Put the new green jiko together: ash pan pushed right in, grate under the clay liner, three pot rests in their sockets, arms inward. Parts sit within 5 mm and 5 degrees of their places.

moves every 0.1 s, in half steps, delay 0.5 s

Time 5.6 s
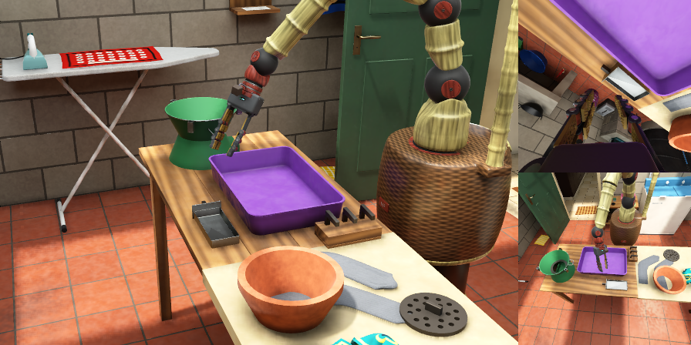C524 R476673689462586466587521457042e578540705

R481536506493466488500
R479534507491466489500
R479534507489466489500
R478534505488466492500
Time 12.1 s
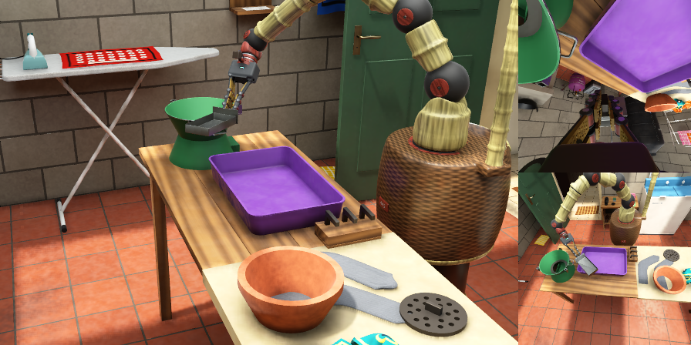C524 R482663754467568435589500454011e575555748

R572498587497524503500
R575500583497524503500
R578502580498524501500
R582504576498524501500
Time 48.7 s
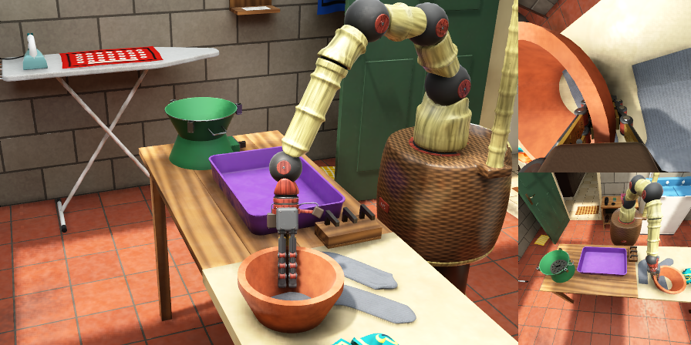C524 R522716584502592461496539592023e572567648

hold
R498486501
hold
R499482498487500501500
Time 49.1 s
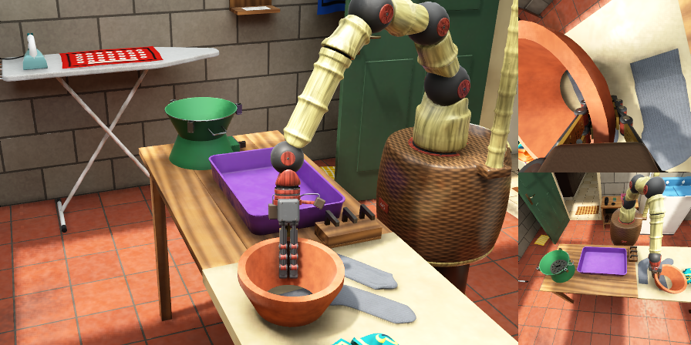C524 R522708584502594465497535594023e575559649

R501482502483500501500
R502472504485500500500
R500454504
R500432500
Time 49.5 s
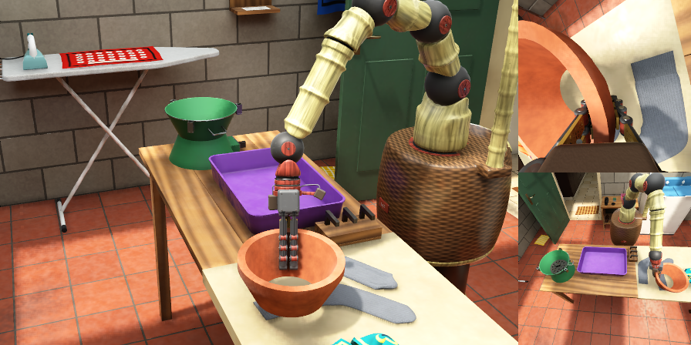C524 R522705584502594465497535594023e576559650

R502410499
R501408502
R501422502
R501448502
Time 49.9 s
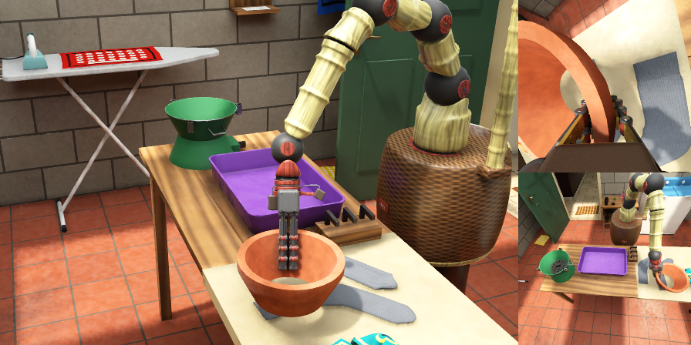C524 R522703584501593463497537593023e577557651

hold
hold
hold
R502482504487500499500
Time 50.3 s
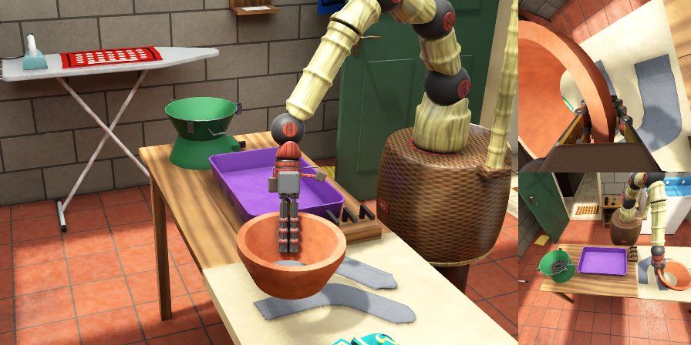C524 R522688584501593463496537593023e582548655

R502482504485500500500
hold
hold
hold
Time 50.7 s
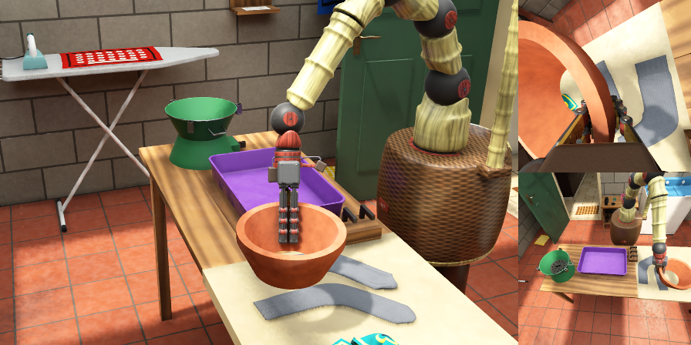C524 R522686584501593463497537593023e582547655

R503484501
R503484503487500499500
R504482500
R503482501
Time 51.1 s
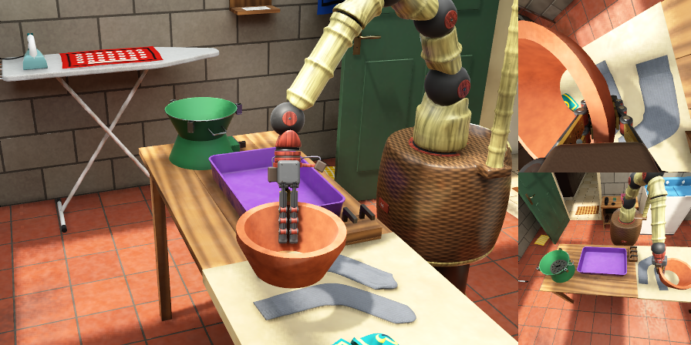C524 R522685584501592462497538592023e583547656

hold
R501484502487500499500
hold
R502484504
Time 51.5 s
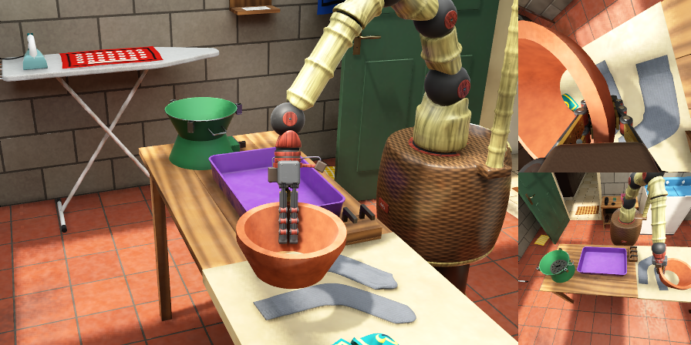C524 R522685584501592461497539592023e583547656

B499496500
B498489500
B497481500
B496473500
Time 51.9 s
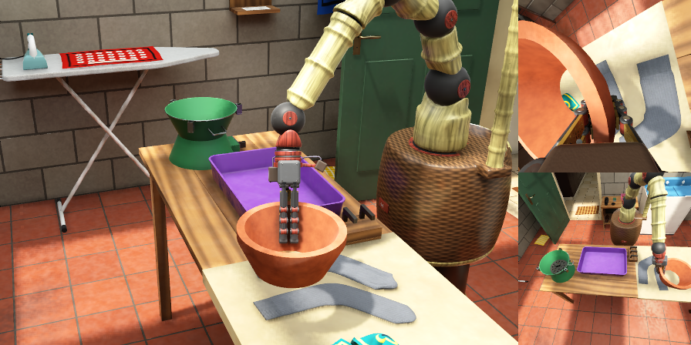C524 R522685584501592460497540592023e583547656

B494464500
B493457500
B492450499
B491444499
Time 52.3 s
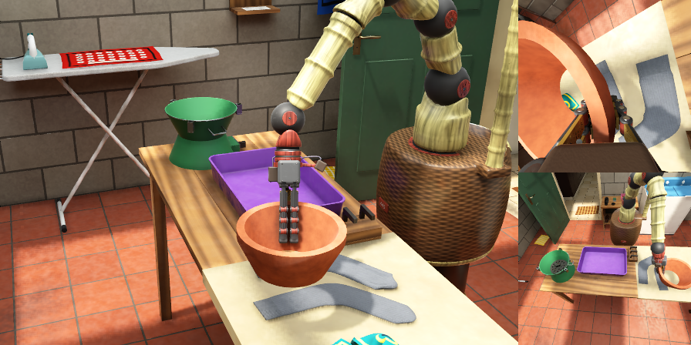C524 R522685586501592461497539592023e582547661

B490439499
B489435500
B488432500
B488430499
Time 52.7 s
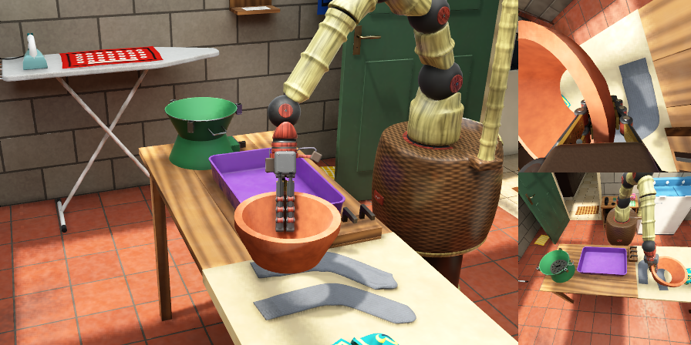C524 R519685603501592460497540592023e580547678

B488429499
B488428499
B488429500
B489431500
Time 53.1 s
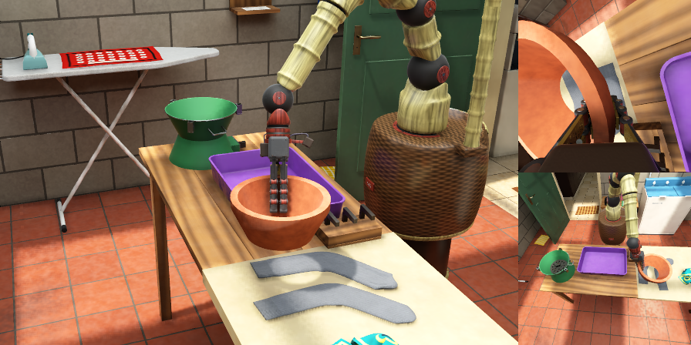C524 R516685629501592460497540592023e576547705

B489434500
B490438499
B490443499
B491448499
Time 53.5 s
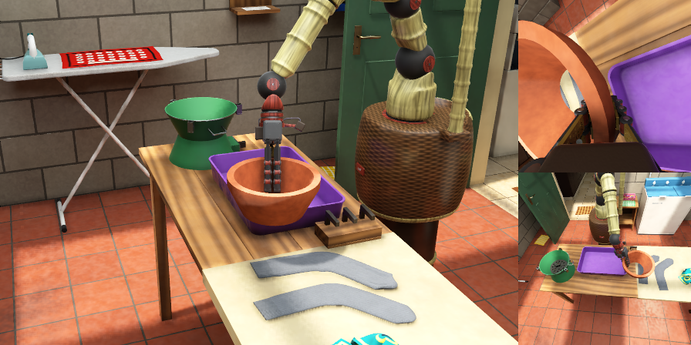C524 R512685660501592460497540592023e572547736

B492455500
B494462500
B495470500
B497478500
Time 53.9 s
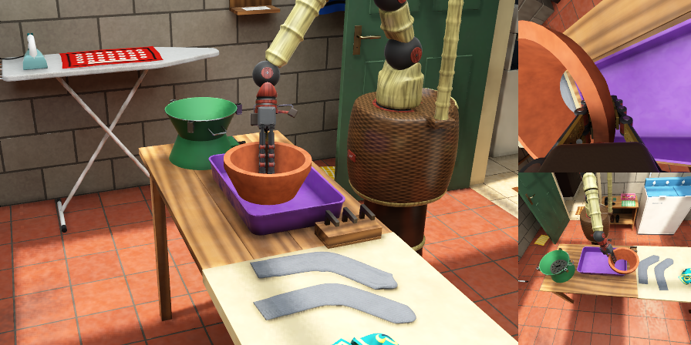C524 R508685688501592460497540592023e569547762

B498487500
hold
hold
R501484506
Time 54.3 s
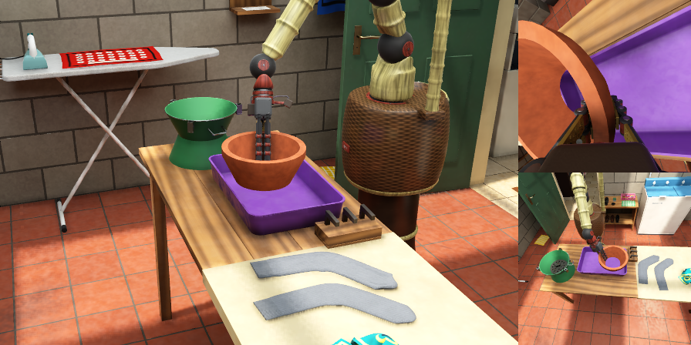C524 R506685706501592460497540592023e567547779

R495472519489504500500
R487456536487508499500
R475436550487514499500
R466428562488516498500
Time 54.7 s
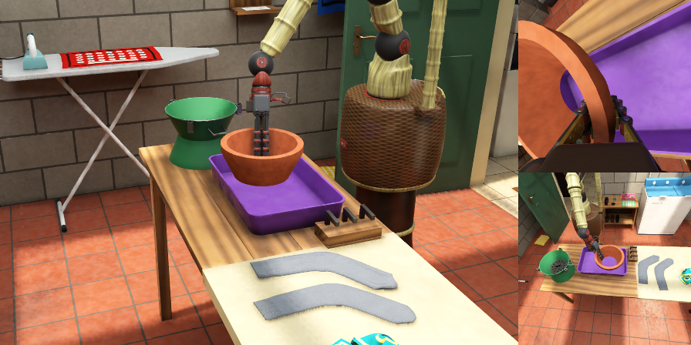C524 R505685711501592460497540592023e566547782

R458426570489520500500
R455430573489520500500
R452436581491522499500
R452444586491520499500
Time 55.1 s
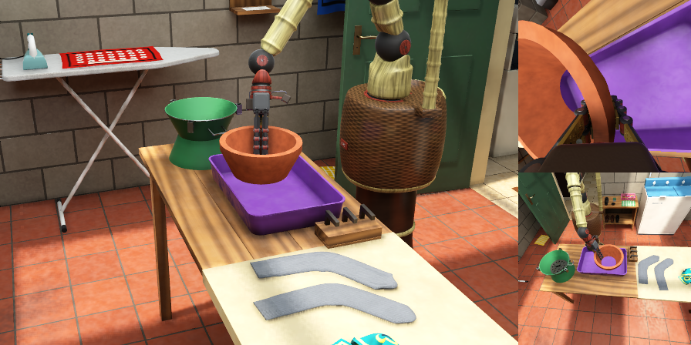C524 R503681714499591460501540591023e568544787

R451452588490520502500
R451458590490522502500
R456464595490522502500
R462472599490520502500
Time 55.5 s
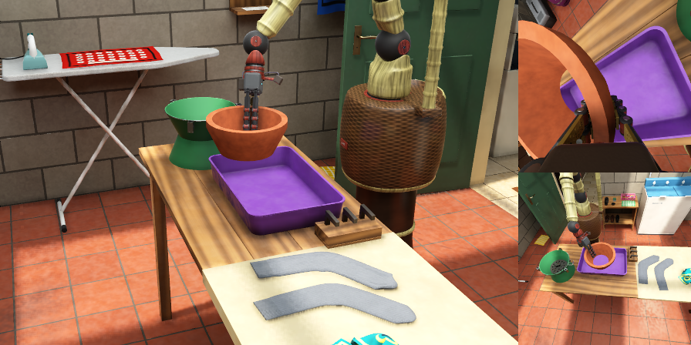C524 R494669729494591460515540590023e570537797

R468480603491520504500
R473482605491520504500
R480484606491520504500
R485486607491520504500
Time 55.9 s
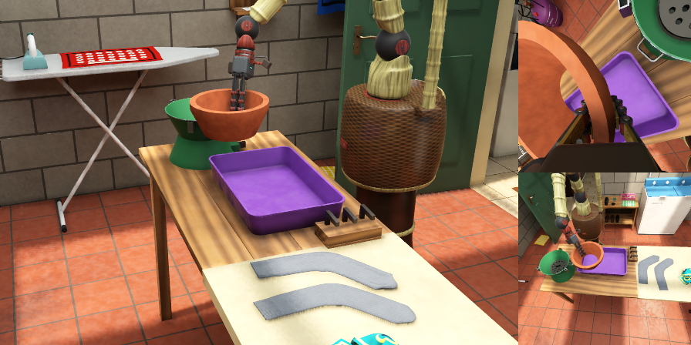C524 R484662748489592461530540587023e571534806

R487488608493520503500
R489488607493518505500
R486486606492518506500
R489486602492518506500
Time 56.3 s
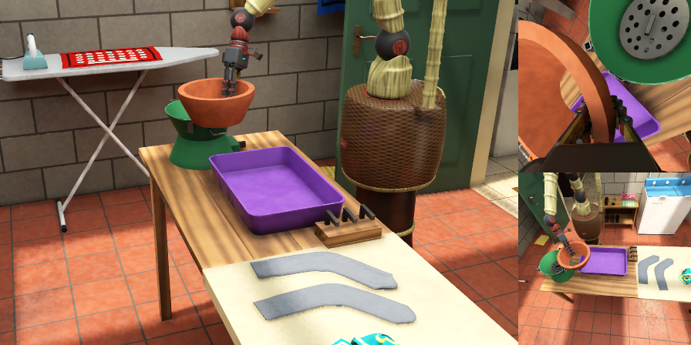C524 R477660769484592463542540581023e571533814

R489486592492516506500
R489488576492514506500
R490488554494510507500
R492488536494506507500
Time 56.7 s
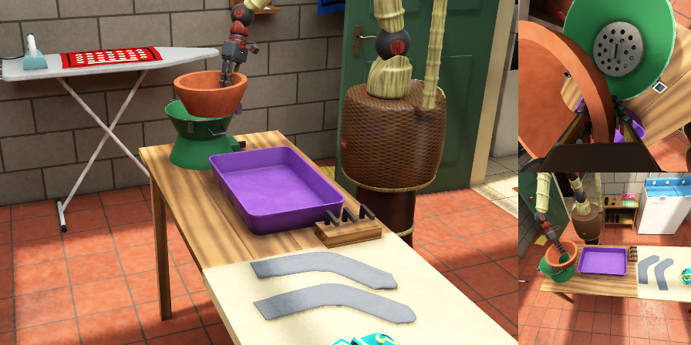C524 R474661791480592466554539574023e572532823

R496486517
hold
hold
R505484496494502511500
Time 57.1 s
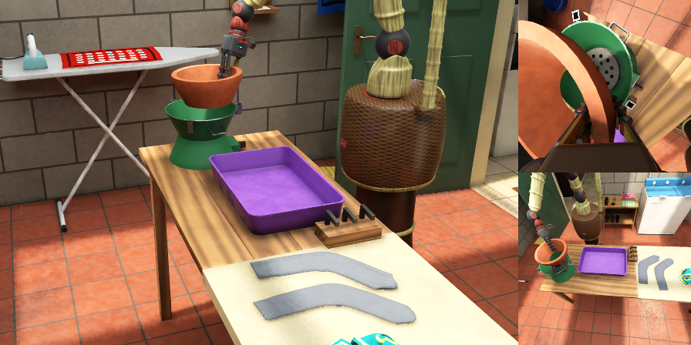C524 R471661810477592468563540567023e571532828

hold
R504484498
R502486499491498510500
hold
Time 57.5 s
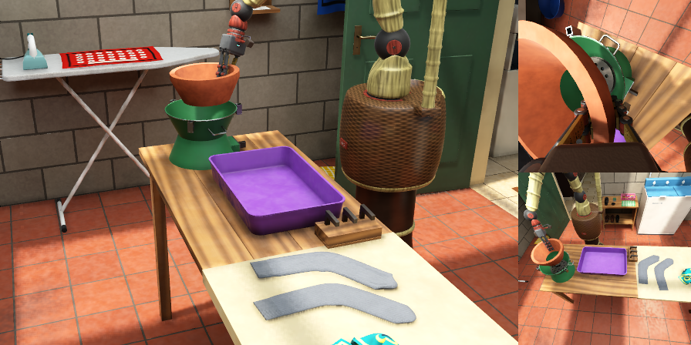C524 R470661813477592469564539567023e570532829

R497492497493500509500
R489502489493500509500
R480518484
R473530483493500509500
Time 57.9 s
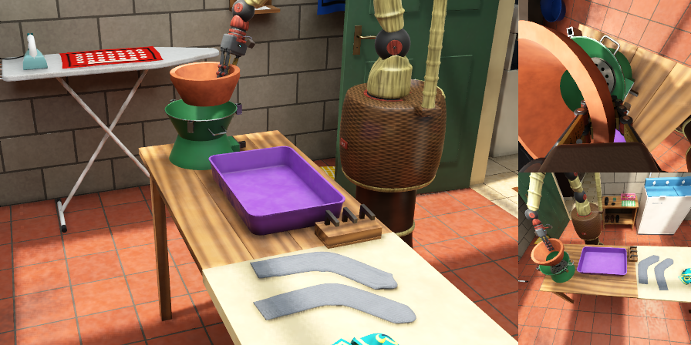C524 R470661813475592470563539567023e571532829

R478540485491500510500
R490546491
R501544497
R504538500492500508500
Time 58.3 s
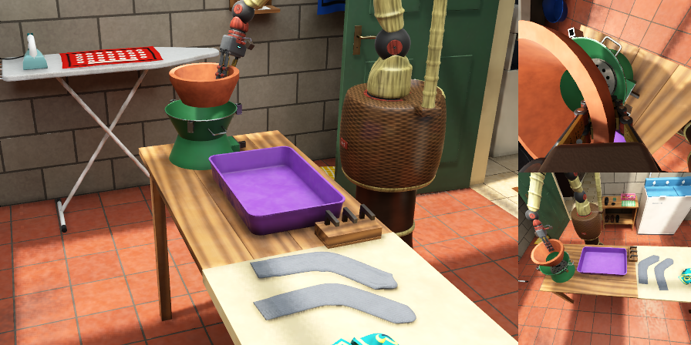C524 R468663812473592470563540567023e568534828

R504532500492500506500
R502522499
R501520497499500498512
hold
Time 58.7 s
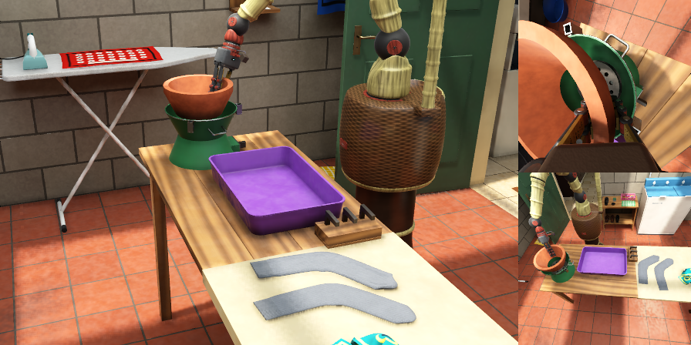C524 R464675809472591470562541567023e560541828

hold
hold
hold
hold
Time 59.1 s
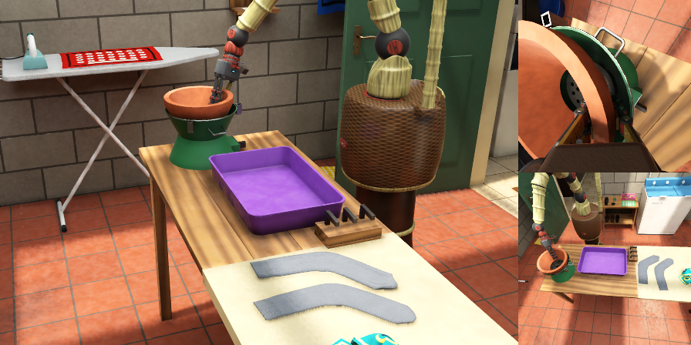C524 R464685810474592471563540567023e555545827

R513492505498500501513
R515476509
R520460511
R524444516
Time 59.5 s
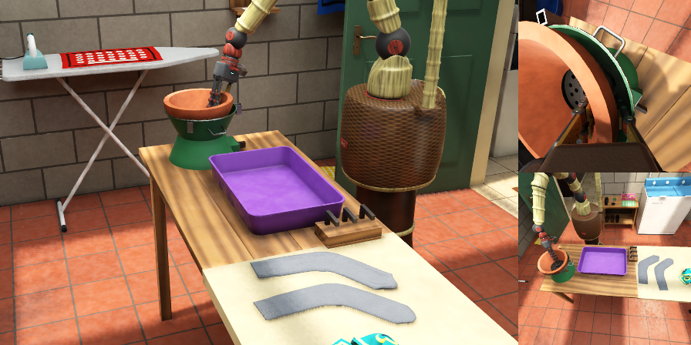C524 R463685809474592471563539567035e555545827

R526434519
R519436518
R514448513
R511462511
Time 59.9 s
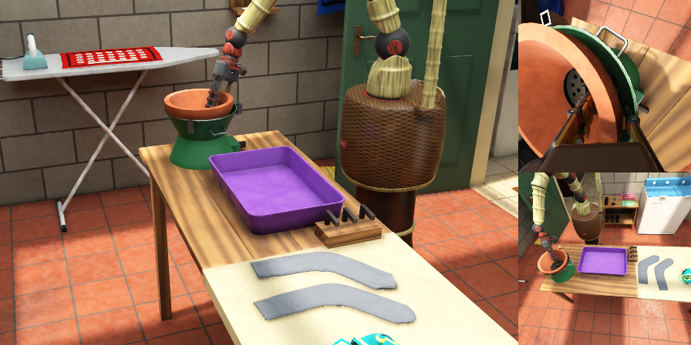C524 R463683809473592470563540566047e557544828

R513474510
R513484510
R515486509
R515486509
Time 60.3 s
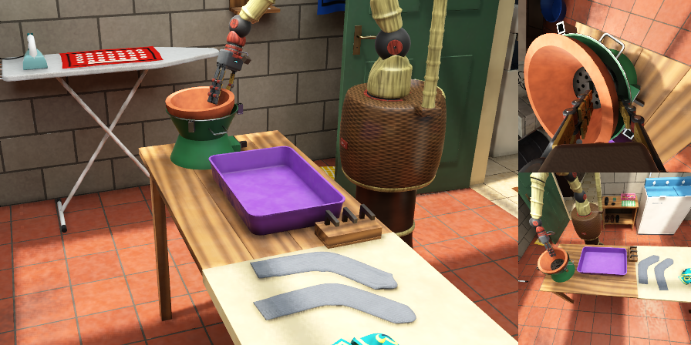C524 R467672813473591470563540566050e564537829

R515490511
R515496511
R515498509
hold
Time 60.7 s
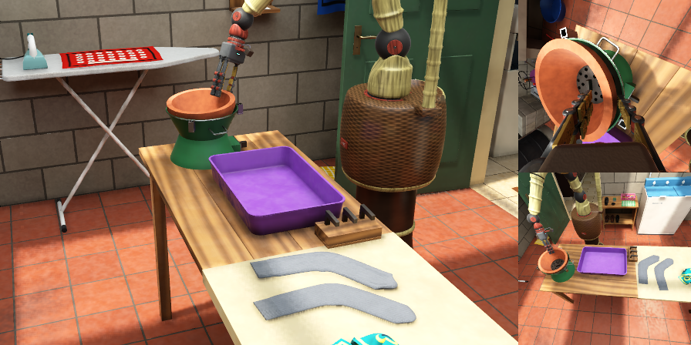C524 R469668815474592470563540567049e567535830

hold
hold
hold
hold
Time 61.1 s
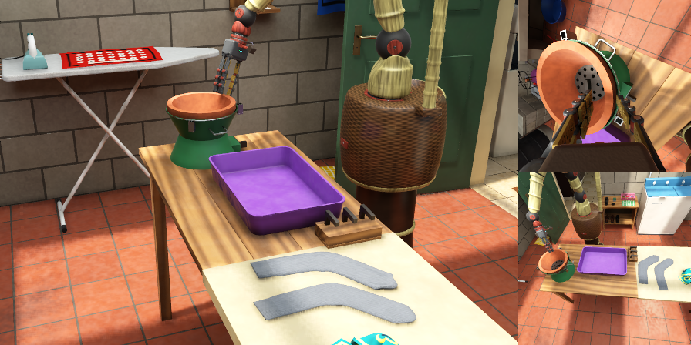C524 R471666818473592470563540567048e569534831

hold
R503500501
hold
hold
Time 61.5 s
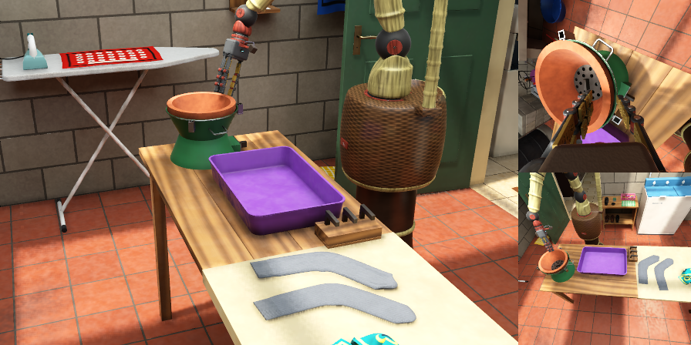C524 R472666818473592470563540567049e569534831

R503496501
hold
R504494500
R506478504
R512458508
R522436501
R532428484502502499487
